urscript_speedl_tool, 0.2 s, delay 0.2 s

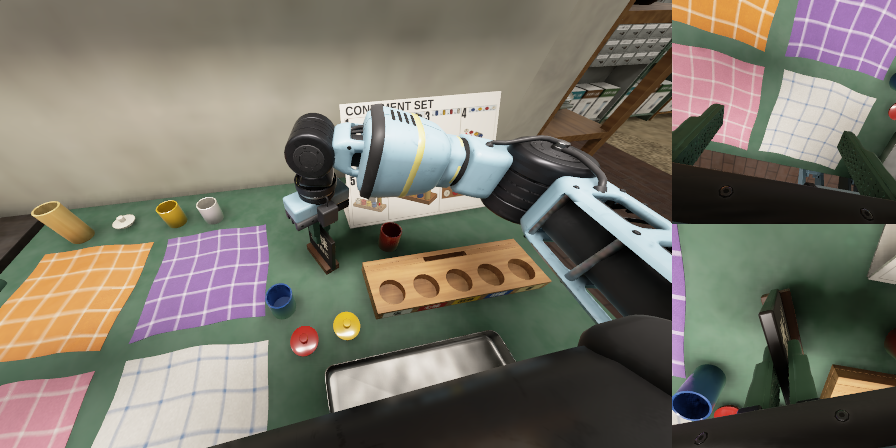R -33 374 303, 1 100 1, 82 -1 57, 9. L -371 183 77, 0 100 -1, 98 0 21, 110. Base. Head -12 48. Camera 463, 0 74 67, 100 0 0

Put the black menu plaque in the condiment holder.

speedl(in_tool([0.000, 0.000, -0.075, 0.00, 0.00, 0.00]), a=5) # right
rq_move(239) # right
speedl(in_tool([0.000, 0.000, 0.000, 0.00, 0.00, 0.00]), a=5) # left
rq_move(0) # left
set_base([0.000, 0.000, 0.00])
set_head([0.00, 0.00])
